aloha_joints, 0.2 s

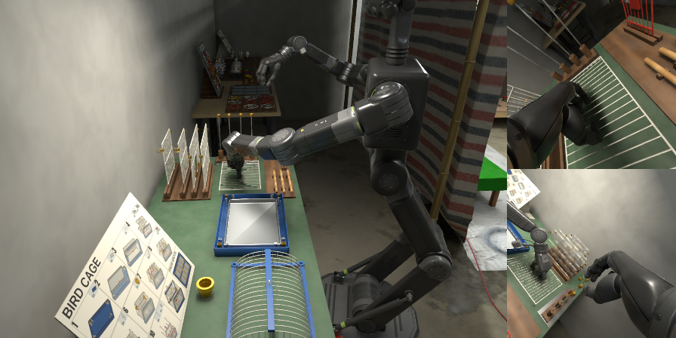R joints 56 66 -30 106 93 -64 -9, 490 -289 377, 26 22 -94, 72 60 34, 13, tips 15 32 125, 24 60 125, 6 61 125, -10 40 66, -22 39 60. L joints 63 3 -78 44 90 -49 -46, 555 -60 24, 0 0 -100, -27 96 0, 23, tips 16 -20 107, 17 -72 108, 6 -44 66, -9 -40 59, -21 -39 53. Torso joints 379. Base. Camera 131 1292 752, 23 -87 -44, -97 -25 -2
[1.101, 0.058, -1.364, 0.765, 1.577, -0.847, -0.809, 0.24, 0.016, -0.020, 0.107, 0.017, -0.072, 0.108, 0.006, -0.044, 0.066, -0.009, -0.040, 0.059, -0.021, -0.039, 0.053, 0.970, 1.160, -0.516, 1.844, 1.617, -1.117, -0.160, 0.14, 0.015, 0.032, 0.125, 0.024, 0.060, 0.125, 0.006, 0.061, 0.125, -0.010, 0.040, 0.066, -0.022, 0.039, 0.060, 0.379, 0.000, 0.000, 0.000]

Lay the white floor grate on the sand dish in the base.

[1.099, 0.060, -1.362, 0.766, 1.577, -0.845, -0.810, 0.09, 0.017, -0.027, 0.105, 0.018, -0.064, 0.106, 0.006, -0.044, 0.064, -0.010, -0.040, 0.058, -0.021, -0.040, 0.052, 0.970, 1.159, -0.517, 1.843, 1.616, -1.118, -0.160, 0.14, 0.015, 0.032, 0.125, 0.024, 0.060, 0.125, 0.006, 0.061, 0.125, -0.010, 0.040, 0.066, -0.021, 0.039, 0.060, 0.379, 0.000, 0.000, 0.000]
